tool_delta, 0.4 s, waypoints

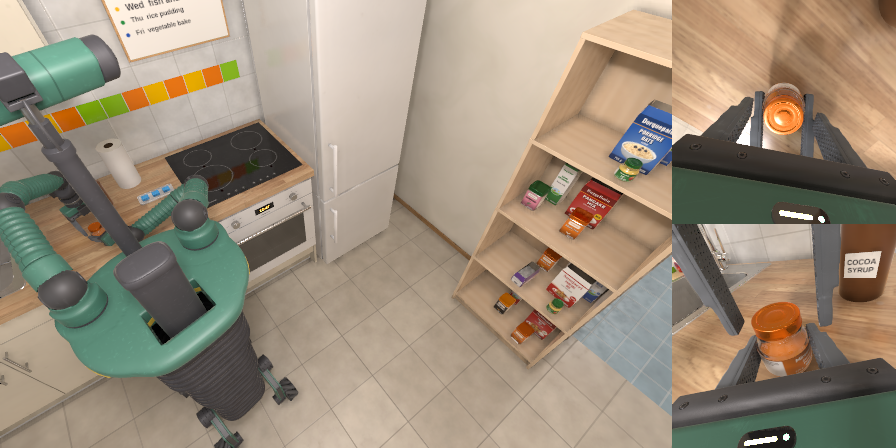R -1049 1175 974, -88 34 32, 34 0 94, 59. L -1043 1131 972, 0 100 0, 49 0 87, 80. Base. Camera 1226, 0 76 66, 100 0 0

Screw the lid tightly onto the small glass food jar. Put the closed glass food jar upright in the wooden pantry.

R500500500500500500490 L500500497
